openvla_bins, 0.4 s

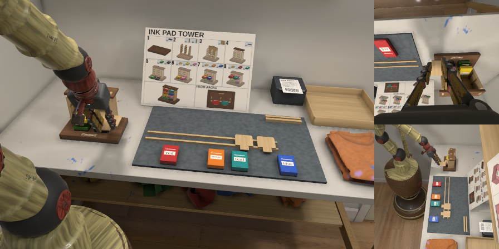R -244 -3 933, 4 47 88, -99 -7 8, 27. Base. Camera 662, 3 -81 -58

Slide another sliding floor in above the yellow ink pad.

61 129 131 128 128 128 32 128 128 128
